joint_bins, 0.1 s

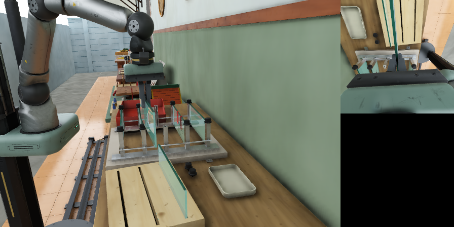R joints 41 30 18 82 -10 70 -127, 534 -279 1055, 0 -1 -100, -97 -25 0, 5. Torso joints 502. Base. Camera 623 -1026 1253, -2 95 -30, 100 1 -4

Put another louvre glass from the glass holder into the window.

122 124 130 135 128 126 137 0 128 128 128 128
